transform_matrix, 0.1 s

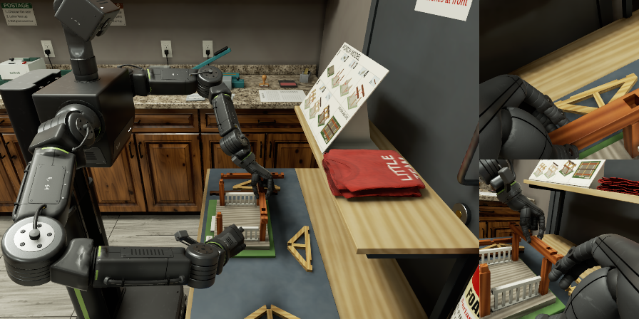R 445 -283 208, -15 63 -76, 76 56 32, 34, tips 13 15 104, 20 62 105, 5 63 105, -8 33 55, -18 33 50. L 559 -32 166, -1 -33 -94, -100 -3 2, 15, tips 12 -26 105, 18 -53 107, 2 -54 106, -8 -34 55, -18 -33 50. Base. Camera 481 -918 812, 0 87 -50, 100 0 0
right matrix: -0.628 0.764 -0.148 0.445 0.532 0.560 0.635 -0.283 0.568 0.320 -0.758 0.208; gripper: 0.034; thumb: 0.013 0.015 0.104; index: 0.020 0.062 0.105; middle: 0.005 0.063 0.105; ring: -0.008 0.033 0.055; little: -0.018 0.033 0.050
left matrix: 0.038 -0.999 -0.007 0.559 -0.942 -0.033 -0.335 -0.032 0.334 0.019 -0.942 0.166; gripper: 0.015; thumb: 0.012 -0.026 0.105; index: 0.018 -0.053 0.107; middle: 0.002 -0.054 0.106; ring: -0.008 -0.034 0.055; little: -0.018 -0.033 0.050
base: 0.000 0.000 0.000

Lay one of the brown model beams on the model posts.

right matrix: -0.628 0.764 -0.148 0.446 0.532 0.561 0.634 -0.283 0.568 0.319 -0.759 0.208; thumb: 0.013 0.016 0.104; ring: -0.008 0.034 0.055
left matrix: 0.037 -0.999 -0.007 0.559 -0.942 -0.033 -0.334 -0.032 0.334 0.019 -0.942 0.163; gripper: 0.000; thumb: 0.015 -0.043 0.099; index: 0.017 -0.041 0.103; middle: 0.003 -0.050 0.105
